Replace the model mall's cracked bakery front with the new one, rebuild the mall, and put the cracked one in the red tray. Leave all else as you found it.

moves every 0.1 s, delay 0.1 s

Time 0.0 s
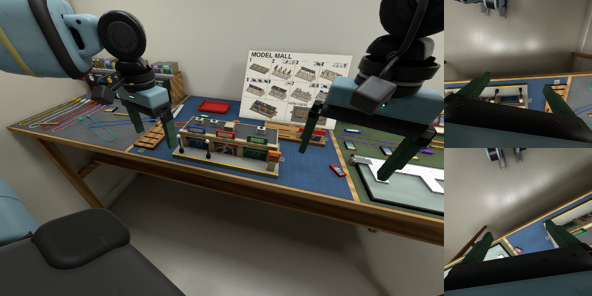C539 R552553304500600500416500554110e594511240 L459565337500600500416500555110e389512306

hold
B503501503
B512503510
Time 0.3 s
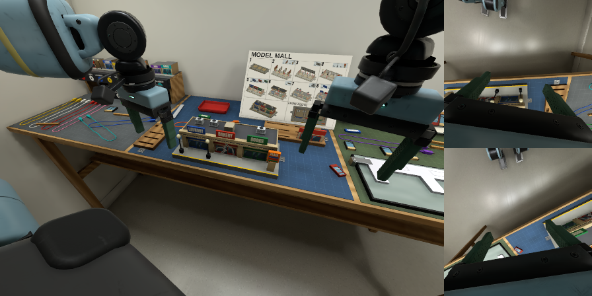C539 R552553304500600500416500554110e594511241 L459565337500600500416500555110e389512307

B524505520
B536508531
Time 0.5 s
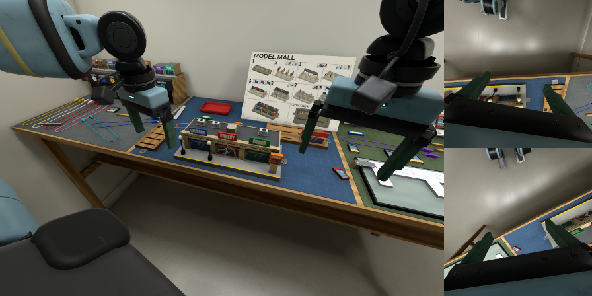C538 R552553304500600500416500554110e595511241 L460564338500600500416500555110e390512307

B546511539
B554514546
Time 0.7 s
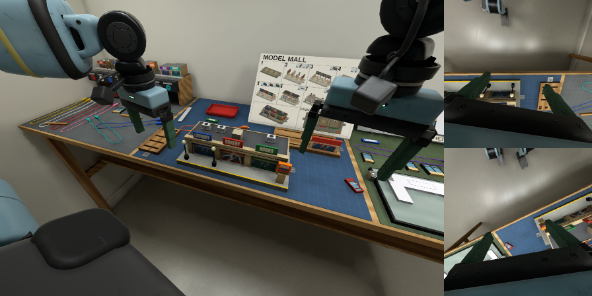C539 R552553304500600500416500554110e594511241 L459565337500600500416500555110e389512307

B559515550
B562516553
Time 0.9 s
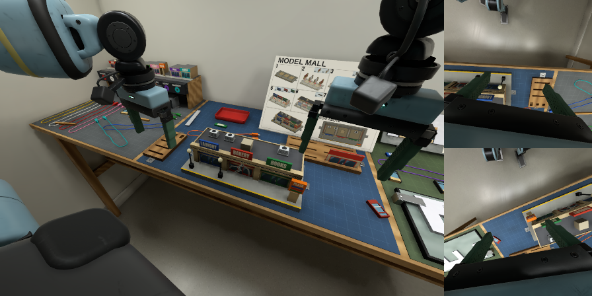C539 R552553304500600500416500554110e594511241 L459565337500600500416500555110e389512307

B562516553
B560516552
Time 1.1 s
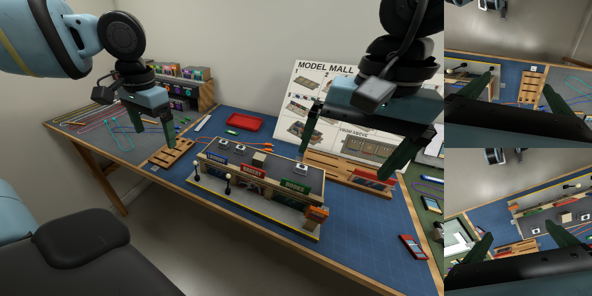C539 R552554304500600500416500554110e594511235 L459565337500600500416500555110e390512305

B556515549
B549513543
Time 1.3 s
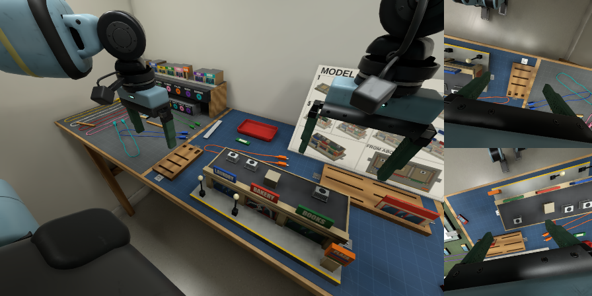C539 R552554304500600500416500554110e594511235 L459565337500600499416500555110e390512305

B541510535
B531507526
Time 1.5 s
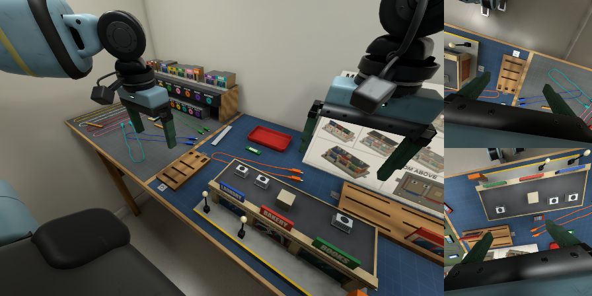C539 R552554304500600499416500554110e594511237 L459565337500600499416500555110e389512305

B519504517
hold
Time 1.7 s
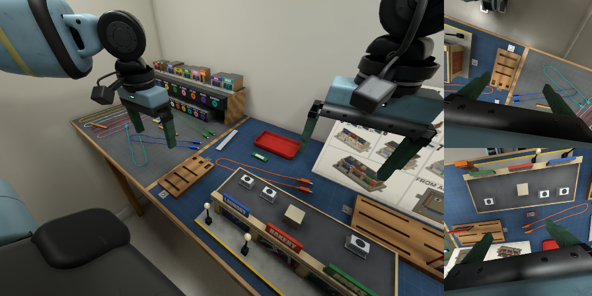C539 R552554304500600499416500554110e594511239 L459565337500600499416500555110e389512306

hold
hold
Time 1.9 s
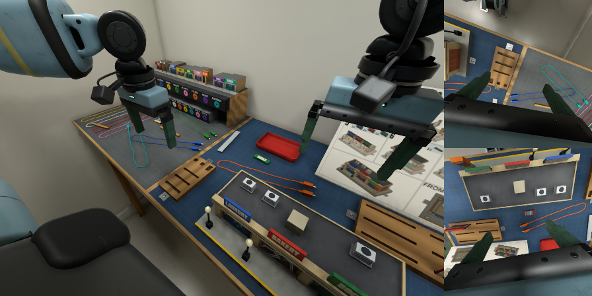C539 R552553304500600500416500554110e594511240 L459565337500600499416500555110e389512306

hold
hold
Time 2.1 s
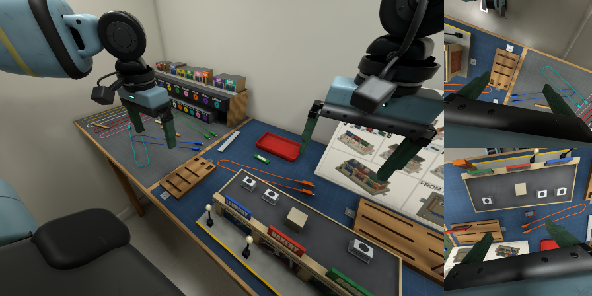C539 R552553304500600500416500554110e594511240 L459565337500600500416500555110e389512306

hold
hold
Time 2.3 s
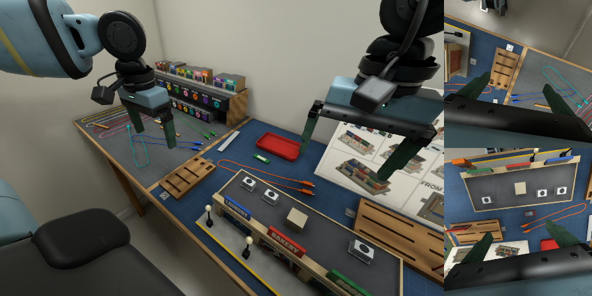C539 R552554304500600500416500554110e594511240 L459565337500600500416500555110e389512306

hold
R502501495500504500460 L507500495498496500460
